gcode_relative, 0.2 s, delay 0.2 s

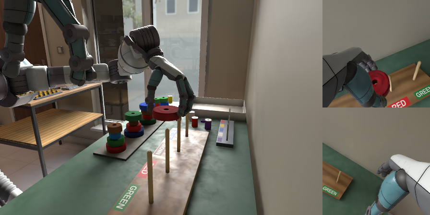R 785 -230 1214, 0 0 -100, 100 0 0, 119, tips 21 -14 152, 30 130 154, 6 130 155. L 859 114 1057, -3 -32 -95, -100 7 1, 82, tips 22 -8 153, 30 -109 155, 6 -111 154. Base. Camera 1054 -468 1246, -32 90 -29, 94 33 -1

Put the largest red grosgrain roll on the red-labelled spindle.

T2 G91 G1 X4.6 Y-11.5 Z-1.8 A0.1 B0.0 C-0.2 S67.2
